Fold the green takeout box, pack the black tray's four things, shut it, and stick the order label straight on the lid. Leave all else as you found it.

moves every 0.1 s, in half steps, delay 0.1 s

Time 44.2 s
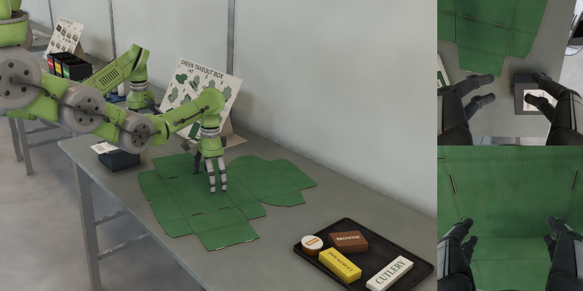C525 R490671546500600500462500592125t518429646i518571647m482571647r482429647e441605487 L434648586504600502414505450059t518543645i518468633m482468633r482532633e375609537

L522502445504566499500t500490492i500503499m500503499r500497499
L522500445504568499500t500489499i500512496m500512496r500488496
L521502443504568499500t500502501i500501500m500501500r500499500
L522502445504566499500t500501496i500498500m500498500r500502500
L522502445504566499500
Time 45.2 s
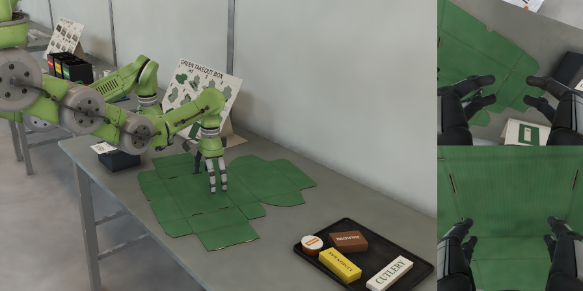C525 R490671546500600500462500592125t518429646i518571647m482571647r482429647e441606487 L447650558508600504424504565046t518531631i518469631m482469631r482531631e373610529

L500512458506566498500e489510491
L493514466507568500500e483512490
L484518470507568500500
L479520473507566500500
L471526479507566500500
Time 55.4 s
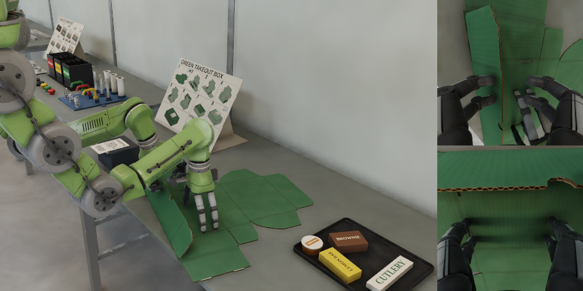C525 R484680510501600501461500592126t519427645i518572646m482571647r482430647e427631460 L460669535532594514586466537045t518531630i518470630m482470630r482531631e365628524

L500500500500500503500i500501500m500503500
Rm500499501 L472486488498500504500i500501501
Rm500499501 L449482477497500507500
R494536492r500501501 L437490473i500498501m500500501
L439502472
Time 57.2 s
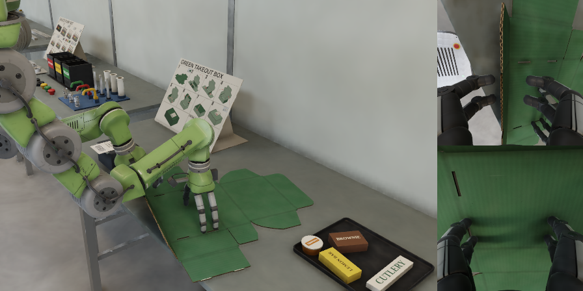C525 R484680510501600501461500592126t519427645i518572646m482571646r482429647e427631460 L442670527528595512587469537046t518531630i518469631m482469631r482531631e350628525

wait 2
R494538492 L489510532503500505500
L473518563510502510500
L465522579511502512500
L471522577511500512500
L499514572509500509500
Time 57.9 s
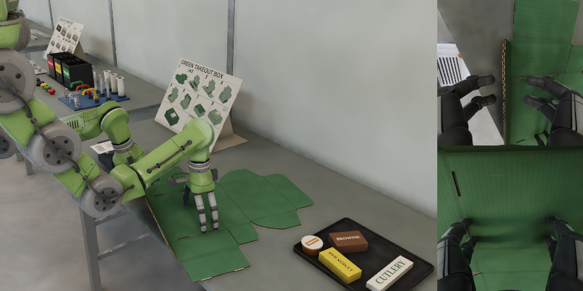C525 R484680510501600501461500592126t519427645i518572646m482571646r482429647e427631460 L437673538524596517589472535046t518531630i518469631m482469631r482531631e347627523

L528508561506504505500
L541504537504516502500
L536502513501528502500
L530502501500536500500
L529502499500538500500
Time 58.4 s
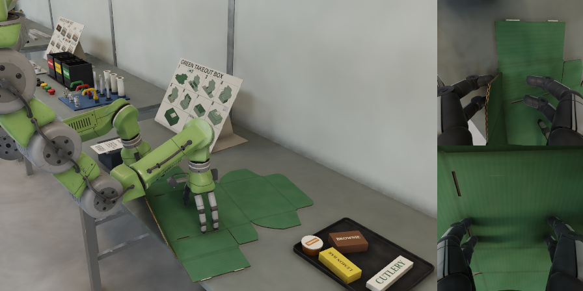C525 R484680510501600501461500592126t519427645i518572646m482571646r482429647e427631460 L441675550521596518594475524046t518531630i518469630m482469631r482531631e354628523

L529502496500536500500
L533500494500536500500
L531502492497536500500
L529504489496536501500
L530502486496536501500m500502500
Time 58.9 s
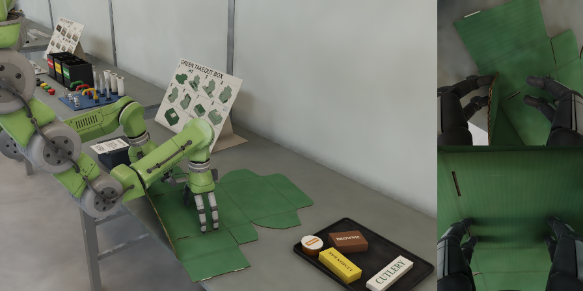C525 R484680510501600501461500592126t519427645i518572646m482571646r482429647e427631460 L447675548526596510596474492047t518531630i518468631m482468631r482531631e358628524

L528502485494536502500
L527502483494536502500
L525502480494536502500m500503500
L524502478494536502500
L521502478495536503500m500503500
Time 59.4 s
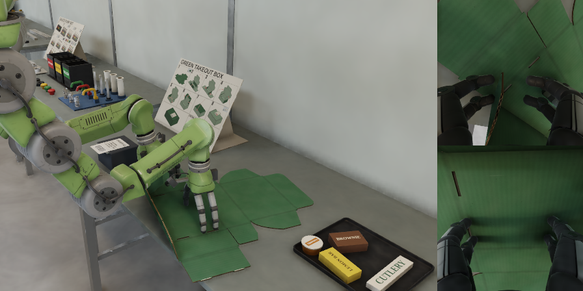C525 R484680510501600501461499592126t519427645i518572646m482571646r482429647e427631459 L454675544526596496589474461046t518531630i518469631m482468631r482531631e365627526

L519502475495536503500m500503500
L518502473495536503500
L515502470497536502500
L512502469497536502500m500504499
L509504467497536502500
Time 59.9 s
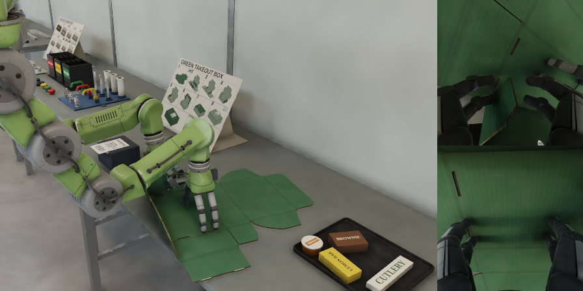C525 R484680510501600501461499592126t519427645i518572646m482571646r482429647e427631459 L457675537520597485572475435046t518531630i518469631m482468631r482531631e371625527

L506504467497536502500
L503502466498536501500e510488497
L498502462498534501500
L493502451498526501500m500501500
L487504443498516501500
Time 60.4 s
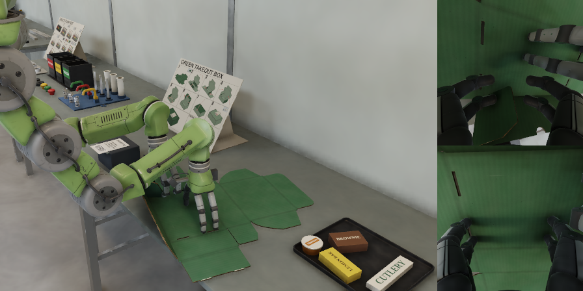C525 R484680510501600501461499592126t519427645i518572646m482571646r482429647e427631459 L457675527513597478547474415046t518531630i518469631m482471630r482531631e375623527

L492502461500508500500
L500502490m500500499
L511502529501500502500m500499500
L514504558502500503500
L504506571505500504500
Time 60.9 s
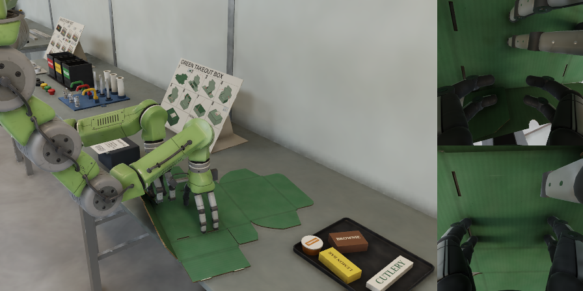C525 R484680510501600501461499592126t519427645i518572646m482571646r482429647e427631459 L456675521511597477540475412046t518531630i518469631m482471630r482531631e374623526

L488506570511500505500m500498500
L471504562512498506500
L464496553511498505500m500499500
L477460533507500503500
L497422517
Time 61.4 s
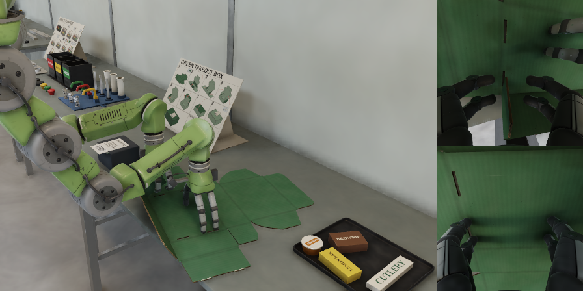C525 R484680510501600501461499592126t519427645i518572646m482571646r482429647e427631459 L450675538508599485541483410046t518531630i518469631m482469630r482531631e372621528

L523414518
L543432533
L564466553500502503500
L578494565
L582510572500504500500
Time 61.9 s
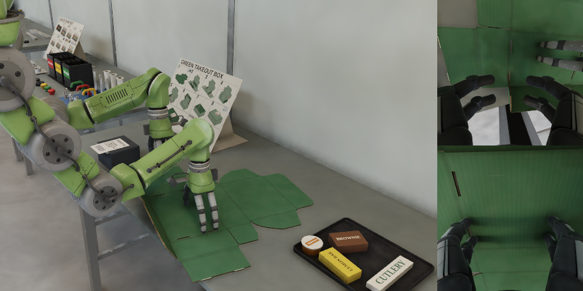C525 R484680510501600501461499592126t519427645i518572646m482571646r482429647e427631459 L456658546507599486541484410046t518531630i518469631m482469630r482531631e382613532

L585512572
L581520570502502499500
L577530563502502499500
L559552549
L542572532
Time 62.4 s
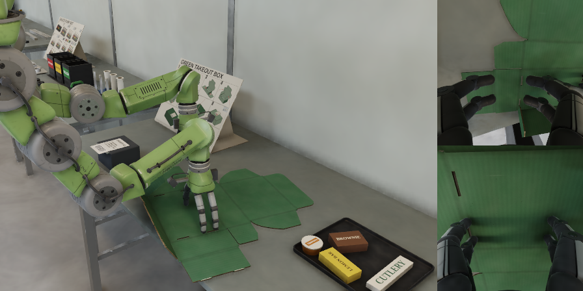C525 R484680510501600501461499592126t519427645i518572646m482571646r482429647e427631459 L476662565505599485538484409046t518531630i518469631m482469630r482531631e403608543

L521586512
L510584500
L505568497
L504546495
L505522497
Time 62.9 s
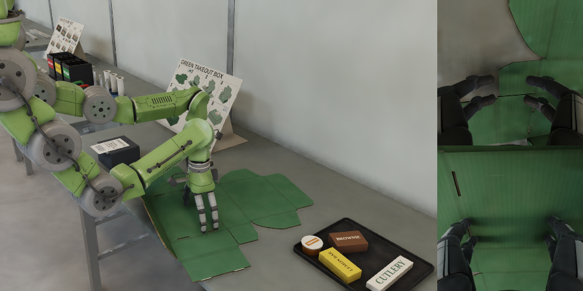C525 R484680510501600501461499592126t519427645i518572646m482571647r482429647e427631459 L481680569505599485538484409046t518531630i518469631m482469630r482531631e409611546

L503510498
hold
hold
L507504493
L511504485m500500501
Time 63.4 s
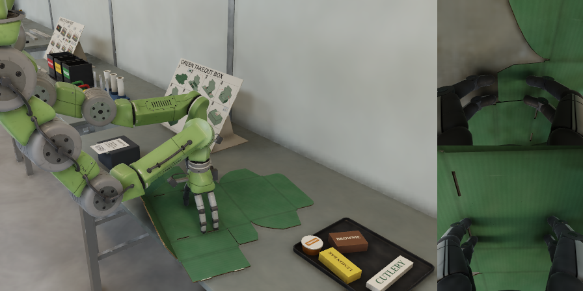C525 R484680510501600501461499592126t519427645i518572646m482571647r482429647e427631459 L481683568506599486538484409046t518531630i518469630m482469630r482531631e408612546

L510502483
L508500487
L506492488493502497500m500502500
L506482491487502495500i500503500
L507470493480500492500i500506499m500506499
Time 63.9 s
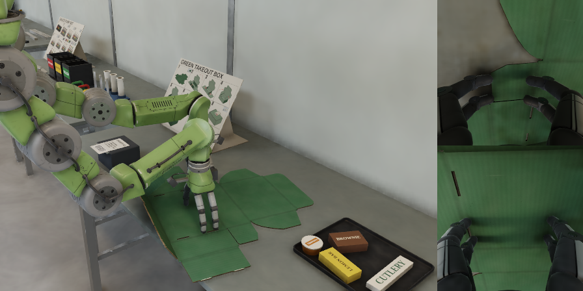C525 R484680510501600501461499592126t519426645i518572646m482571647r482429647e427631459 L483682566507599485538483409050t518531630i518465631m482465632r482531631e408612545

L507462490477500492500i500507499
L510462486477500492500i500508498m500508498
R494538492497498502500 L510470483478500493500i500509498m500509498
L510480483484500494500i500510498m500510498
L508490484489502495500i500510498m500510498
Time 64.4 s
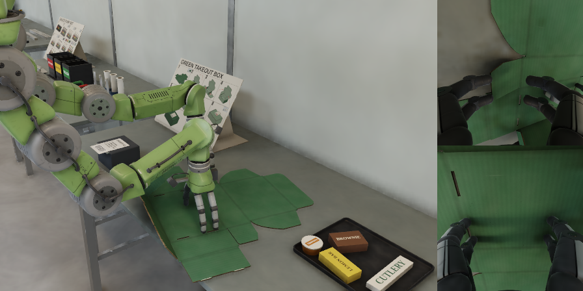C525 R484680511501600501461499592126t519426645i518571646m482570647r482429646e427631459 L483672564514594468536465413050t518531630i518465631m482465631r482531631e407610549

Li500509499m500510499
L507508490496500501500
L507510490
Li500504501
Li500503502m500504502
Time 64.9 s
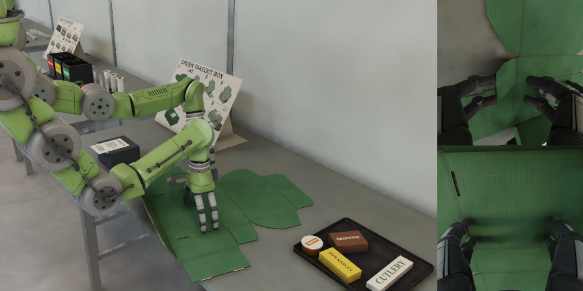C525 R484680511501600501461499592126t519426645i518571646m482570647r482429646e427631459 L483670564516592465536462415043t518531630i518472629m482471629r482531631e407610549

Li500502502m500503502
L501520502502502503500m500502502
L492534523512502506500i500501502m500502502
L491552529519500509500i500501502m500501502
L497562517521500509500i500499501m500499501
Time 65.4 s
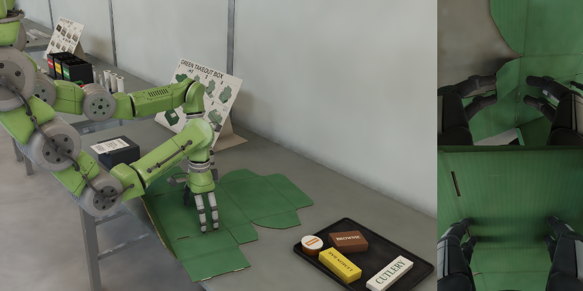C525 R484680510501600501461499592126t519426645i518571646m482571647r482429646e427631459 L482672566513594468536466413043t518531630i518472631m482472631r482531631e407610549

L502550503516500506500i500497500m500497500
L505526497i500497499m500497499
L507508490503500500500
L511502480
L513488474m500499500
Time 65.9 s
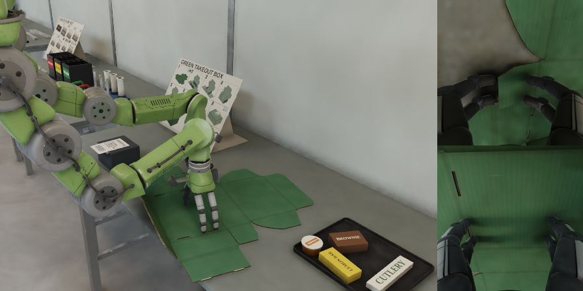C525 R484680510501600501461499592126t519427645i518572646m482571646r482429647e427631459 L482682567509597479537477410045t518531630i518470631m482470631r482531631e408612547

L516464467
L519450462
L522450458
L524460451
L527472444
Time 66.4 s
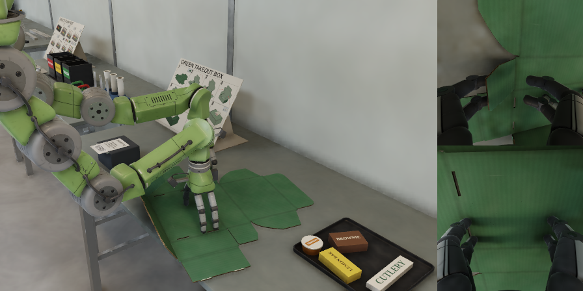C525 R484680510501600501461499592126t519427645i518572646m482571646r482429647e427631459 L485673558509597479537477410046t518531630i518469631m482469631r482531631e409611543

L528486439
L528498436
L529514438
L527530442
L524542451501500502500
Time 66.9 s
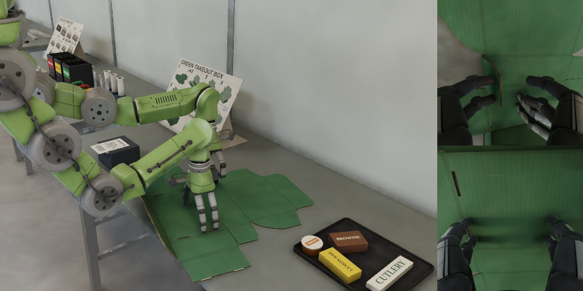C525 R484680510501600501461499592126t519427645i518572646m482571646r482429647e427631459 L492669542509597479537478410047t518531630i518469631m482468631r482531631e412609537

L518552463
L513542476503500500500
Lm500501499
L498490511
L489460532m500501500
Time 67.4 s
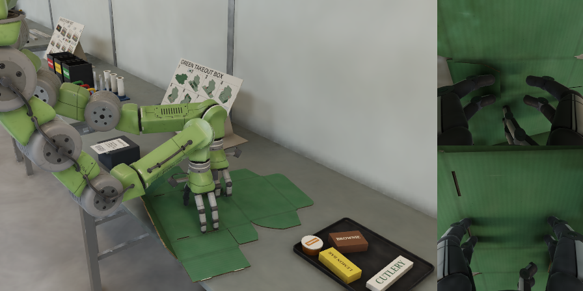C525 R484680510501600501461499592126t519427645i518572646m482571646r482429647e427631459 L496678534508598481537480409046t518531630i518469630m482469631r482531631e416610533

L483452552
L477460565m500500501
L474482575
L474502577
L480484561
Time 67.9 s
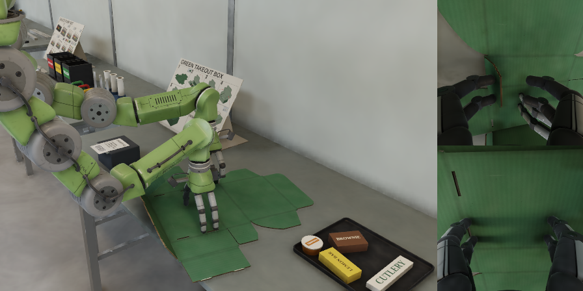C525 R484680510501600501461499592126t519427645i518572646m482571646r482429647e427631459 L490669547509598481537479410046t518531630i518469630m482469631r482531631e411610538

Re490508493 L487442534e495472513
L479426525
L452450532
L430482542502500503500
L417506549
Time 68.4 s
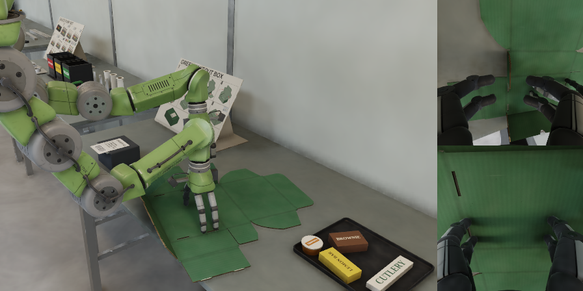C525 R484680510501600501461499592126t519427645i518572646m482571646r482429647e427631460 L482657558509598481537479410046t518531630i518469630m482469631r482531631e406606542

L414518551502500503500
L414522551503500505500
L415524550
L419530548502500503500
L431544541502500503500
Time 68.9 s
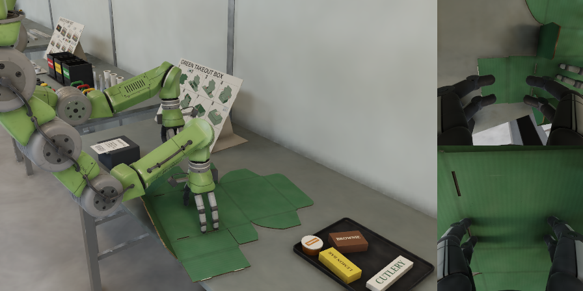C525 R484680510501600501461499592126t519427645i518572646m482571646r482429647e427631459 L459660571508598484538482409046t518531630i518469630m482469631r482531631e389610542

L450562530
L473576517502500503500
L492582506
L502570499
L505550497
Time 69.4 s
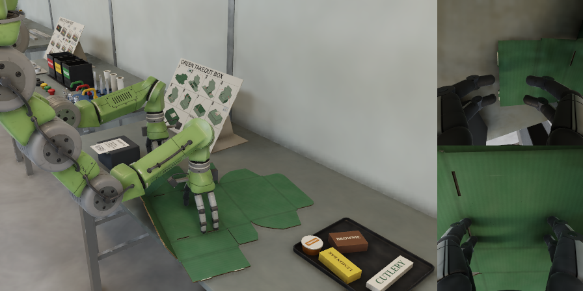C525 R484680510501600501461499592126t519427645i518572646m482571646r482429647e427631459 L446676578506599485538484409046t518531630i518469630m482469631r482531631e382617541

L505528497
hold
hold
L503504498m500499500
L506504491
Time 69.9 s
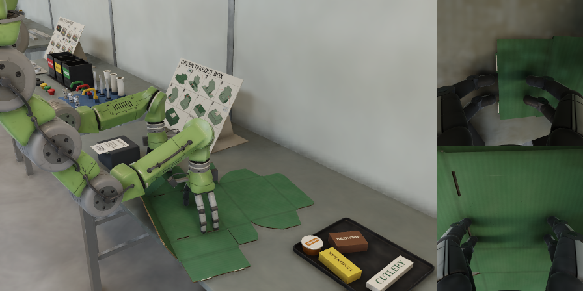C525 R484680510501600501461499592126t519427645i518572646m482571646r482429647e427631459 L447683578506599486538484409046t518531630i518469630m482470631r482531631e382619541

L510504486
L511502485i500499501
L510500486497502500500
L507486490490502497500
L507474493483500493500i500503500
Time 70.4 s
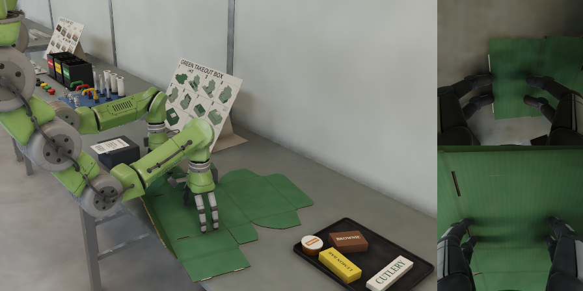C525 R484680510501600501461499592126t519426645i518572646m482571647r482429647e427631459 L448682575507599485537484409050t518531630i518465631m482466631r482531631e382619540

L507466493479500491500i500505499m500504499
L507464490477500492500m500506499
L510466486478500493500i500507498m500507499
L512468482478500493500i500509498m500508499
L512472479480502492500i500510498m500509498
